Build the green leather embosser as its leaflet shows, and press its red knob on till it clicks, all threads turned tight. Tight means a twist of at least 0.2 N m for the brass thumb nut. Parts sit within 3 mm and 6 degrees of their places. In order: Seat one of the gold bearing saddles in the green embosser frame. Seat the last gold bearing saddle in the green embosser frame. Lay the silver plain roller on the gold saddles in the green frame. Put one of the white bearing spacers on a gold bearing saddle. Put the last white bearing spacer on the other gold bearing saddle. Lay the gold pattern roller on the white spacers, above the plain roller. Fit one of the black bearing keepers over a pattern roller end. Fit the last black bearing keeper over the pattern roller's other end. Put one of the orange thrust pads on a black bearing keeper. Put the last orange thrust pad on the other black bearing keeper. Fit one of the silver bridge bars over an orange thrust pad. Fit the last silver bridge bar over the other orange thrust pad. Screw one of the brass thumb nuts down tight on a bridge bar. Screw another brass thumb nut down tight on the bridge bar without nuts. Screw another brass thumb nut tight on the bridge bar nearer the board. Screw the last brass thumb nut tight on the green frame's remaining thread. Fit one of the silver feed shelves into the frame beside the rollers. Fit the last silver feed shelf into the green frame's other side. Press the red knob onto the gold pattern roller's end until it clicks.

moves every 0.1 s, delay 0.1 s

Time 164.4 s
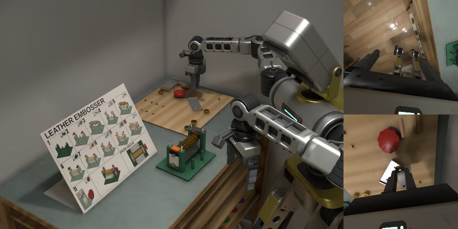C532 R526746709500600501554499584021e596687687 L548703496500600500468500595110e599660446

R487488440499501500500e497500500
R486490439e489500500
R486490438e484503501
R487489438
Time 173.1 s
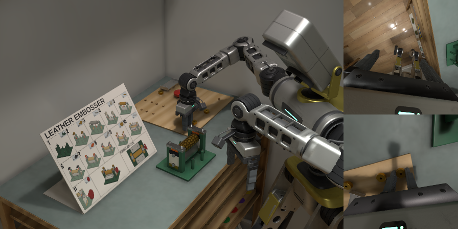C532 R517762649499600500442500418025e576687686 L548703496500600500468500595110e599659446

R500499500
R500491500
R500481499500498500500
R500470494500490500500
R501463488500480499500
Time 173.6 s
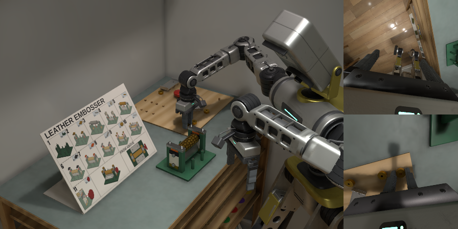C532 R517757649499600500445500417025e577687686 L548703496500600500468500595110e599659446

R501465480500469499500
R502470472500461499500
R502476469500458500500
R502479469500458500500
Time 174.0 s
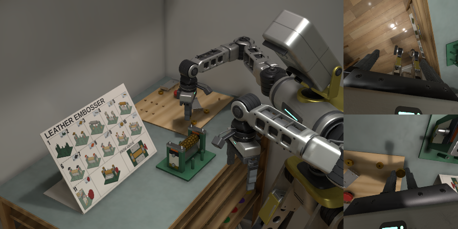C532 R517742639500600500492500400025e572687685 L548703496500600500468500595110e599659446

R502480468500458499500
R501481467500459500500
R502481466499462500500
R502482466500467500500
